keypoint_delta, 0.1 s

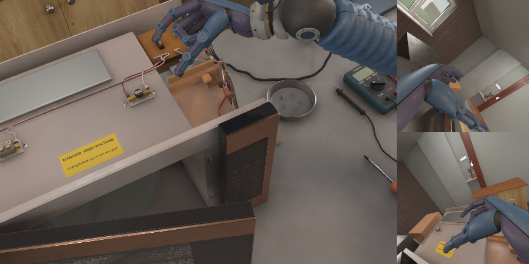R -83 551 561, -82 33 -46, -49 -1 87, 49, tips 15 -6 145, 15 82 142, 6 34 80, -8 32 70. L -128 399 48, -26 -9 96, 97 -5 25, 116, tips 15 27 139, 23 -111 142, 6 -111 142, -11 -111 137. Camera 1037, -5 82 58, 100 6 0

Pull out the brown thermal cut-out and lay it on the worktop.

R488518532504533519517534500t500507498i500490500m500500500r500500500 L500500499501501501501500501
